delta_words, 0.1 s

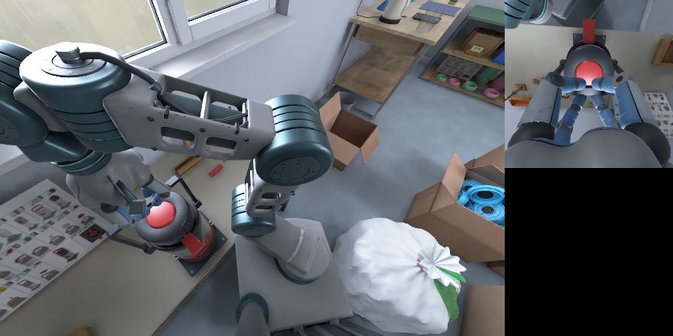R -231 363 147, -2 100 1, -99 -2 -10, 20, tips 0 -20 156, 20 0 156, 0 20 157, -19 0 157. Base. Camera 788, 0 84 54, 100 0 0

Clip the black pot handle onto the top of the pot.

R right 1 down 5 close 15t500524486i463500473m499461471r538500471 B500500500
